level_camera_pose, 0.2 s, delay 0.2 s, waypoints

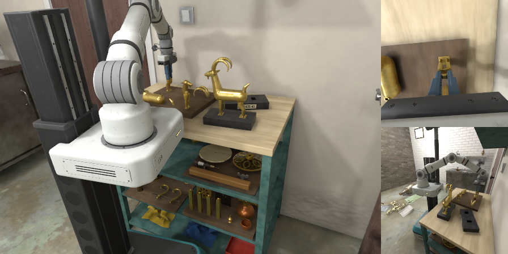R -140 393 1378, -1 100 0, 53 0 85, 12. Base. Camera 497, -3 46 89, 100 6 0
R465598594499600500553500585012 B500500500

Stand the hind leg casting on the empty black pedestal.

R465592594500600500553500585000 B501500500
